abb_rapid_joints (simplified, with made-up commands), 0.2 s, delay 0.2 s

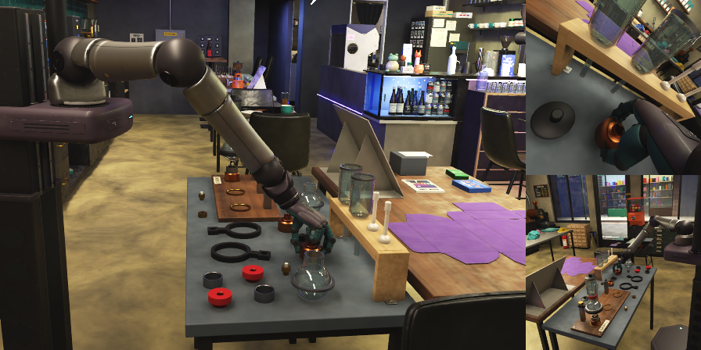R joints 32 88 42 81 41 -28 -84, 649 -15 30, 0 0 -100, 100 -2 0, 48, tips 15 17 124, 24 81 125, 6 80 125, -10 41 57, -21 41 52. Torso joints 825. Base. Camera 597 -1229 544, -6 96 -26, 100 7 3
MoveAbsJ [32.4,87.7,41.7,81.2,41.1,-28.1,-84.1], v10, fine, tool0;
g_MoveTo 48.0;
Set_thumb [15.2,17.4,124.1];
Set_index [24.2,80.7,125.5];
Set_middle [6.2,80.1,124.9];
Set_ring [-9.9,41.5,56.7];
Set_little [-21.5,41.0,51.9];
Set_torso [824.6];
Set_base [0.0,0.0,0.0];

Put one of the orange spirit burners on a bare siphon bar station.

MoveAbsJ [33.3,84.5,44.8,94.3,35.1,-33.7,-81.7], v300, fine, tool0;
g_MoveTo 33.3;
Set_thumb [17.5,48.2,115.3];
Set_index [21.8,64.3,122.3];
Set_middle [6.0,63.7,120.7];
Set_ring [-10.1,43.6,55.6];
Set_little [-21.2,41.3,51.6];
Set_torso [825.5];
Set_base [-0.1,0.0,0.0];
